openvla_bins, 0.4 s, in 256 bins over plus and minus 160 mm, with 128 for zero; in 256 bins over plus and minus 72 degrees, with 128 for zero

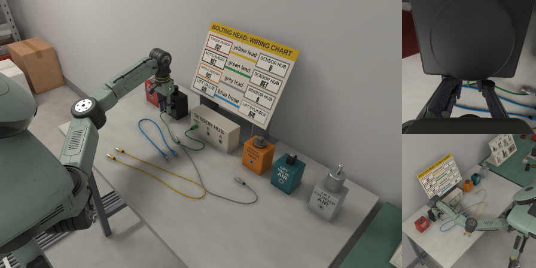R -159 -117 1343, 2 76 65, 71 45 -54, 23. Base. Camera 801, 1 -78 -62

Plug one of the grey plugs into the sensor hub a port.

128 127 127 128 128 128 55 128 128 128
